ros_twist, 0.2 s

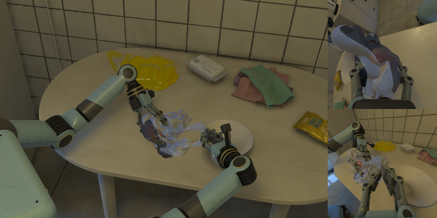R 696 28 185, 16 95 -27, 99 -17 -1, 2. L 612 204 96, 4 -74 -67, -57 53 -63, 69. Camera 15 -733 1234, 41 61 -68, 83 -55 1

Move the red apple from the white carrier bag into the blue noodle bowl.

right_twist: {linear: {x: 0.000, y: 0.000, z: 0.000}, angular: {x: 0.00, y: 0.00, z: 0.00}}
right_gripper: {position: 0.005}
left_twist: {linear: {x: 0.000, y: 0.000, z: 0.000}, angular: {x: 0.00, y: 0.00, z: 0.00}}
left_gripper: {position: 0.059}
